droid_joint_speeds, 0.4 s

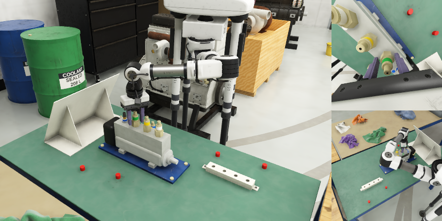R joints -33 103 90 112 78 85 -123, 661 -182 183, 0 -1 -100, 70 -71 0, 44. Torso joints 669. Base. Camera 1612 250 809, -83 -26 -48, -30 95 1

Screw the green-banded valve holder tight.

[0.00, 0.04, 0.03, -0.01, -0.04, -0.03, -0.52, 0.60, 0.000, 0.000, 0.000, 0.000]
